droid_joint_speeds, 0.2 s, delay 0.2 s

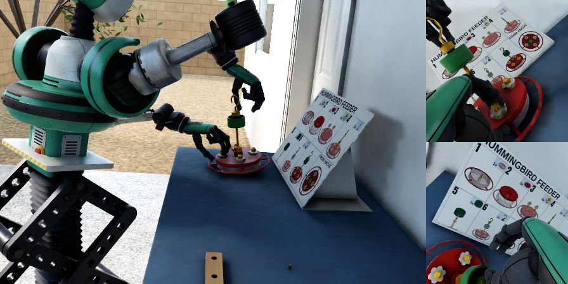R joints 145 48 -126 119 81 -94 115, 482 -240 207, 2 -2 -100, 59 -81 3, 29, tips 14 26 124, 24 69 126, 6 70 125, -10 40 66, -22 39 59. L joints 45 21 -66 111 24 -36 19, 427 -179 45, 27 -47 -84, -40 74 -54, 35, tips 15 -28 123, 25 -76 126, 6 -79 124, -10 -41 60, -21 -40 55. Torso joints 216. Base. Camera -546 -1076 463, 70 66 -27, 70 -71 7

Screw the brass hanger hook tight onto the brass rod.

[0.00, 0.01, 0.00, 0.00, 0.00, 0.00, 0.00, 0.46, 0.000, 0.000, 0.000, 0.000, 0.000, 0.000, 0.000, 0.000, 0.000, 0.000, 0.000, 0.000, 0.000, 0.000, 0.000, 0.00, 0.00, 0.00, 0.00, 0.00, 0.00, 0.00, 0.89, -0.001, -0.033, -0.011, 0.000, 0.023, -0.003, -0.001, 0.025, -0.007, 0.001, -0.004, -0.012, -0.005, -0.004, -0.012, 0.000, 0.000, 0.000, 0.00]
